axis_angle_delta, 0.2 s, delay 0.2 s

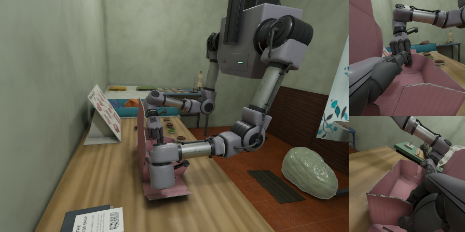R 367 -111 834, -13 22 -97, 7 98 21, 0, tips 15 39 124, 21 52 124, 5 53 125, -11 40 63, -27 38 58. L 372 84 812, -45 -46 -76, -26 89 -38, 29, tips 55 -104 74, 30 -143 97, 5 -153 102, -20 -145 97, -44 -122 85. Base. Camera 564 726 1256, -29 -91 -31, -96 28 6

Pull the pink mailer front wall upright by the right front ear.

right position: 1.1 -0.1 -1.1; rotation: -0.12 0.98 0.14 1.8; thumb: 0.2 2.0 -0.8; index: -0.1 -0.7 -0.3; middle: 0.0 -1.2 -0.6; ring: 0.0 0.0 -0.4; little: 0.0 0.0 -0.3
left position: 0.0 0.0 -1.4; rotation: -0.44 -0.86 -0.26 2.5; gripper: 2.9; thumb: 0.0 0.0 0.0; index: 0.0 0.0 -0.1; ring: 0.0 0.0 0.0; little: 0.0 0.0 0.0
base: 0.0 0.0 0.0
